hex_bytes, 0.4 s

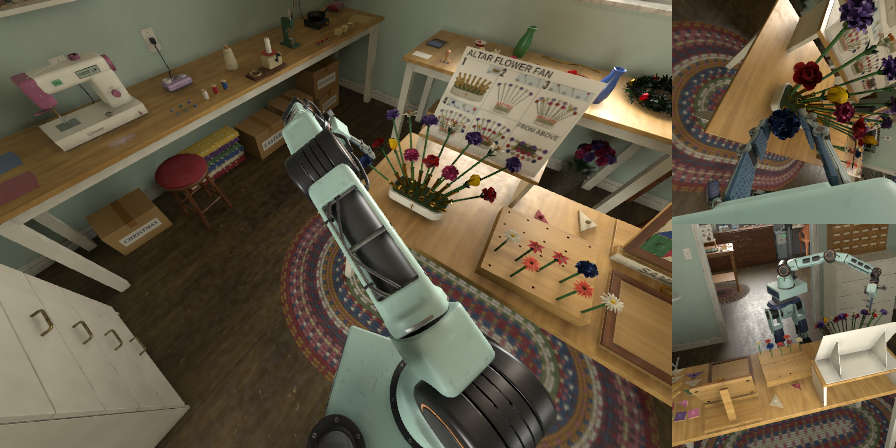R 93 576 664, 70 70 17, 69 -72 11, 50. Base. Camera 787, 0 82 57, 100 0 0

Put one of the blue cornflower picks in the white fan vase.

7FB7F98327F77F8800AEA800800800
